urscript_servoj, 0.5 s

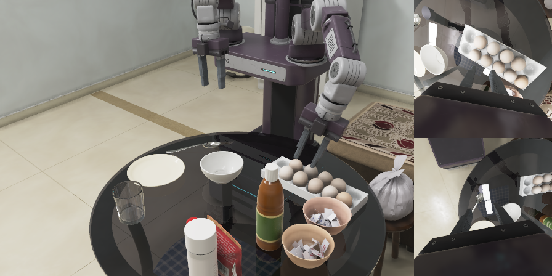R joints -33 35 75 4 65 30, 440 77 751, 4 9 -100, -4 100 9, 60. L joints 40 61 55 18 69 -38, 481 449 636, 13 -26 -96, -15 95 -28, 38. Torso joints 389. Camera 1323 901 1239, -62 -61 -49, -68 73 -5
servoj([-0.5752, 0.6192, 1.3107, 0.0626, 1.1292, 0.5152]) # right
rq_move(117) # right
servoj([0.7058, 1.0606, 0.9575, 0.3079, 1.2107, -0.6556]) # left
rq_move(166) # left
set_torso([0.389])

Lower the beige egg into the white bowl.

servoj([-0.5157, 0.8532, 1.3311, 0.2668, 0.5808, 0.2478]) # right
rq_move(190) # right
servoj([0.7354, 1.1008, 0.8197, 0.1046, 1.1510, -1.1304]) # left
rq_move(143) # left
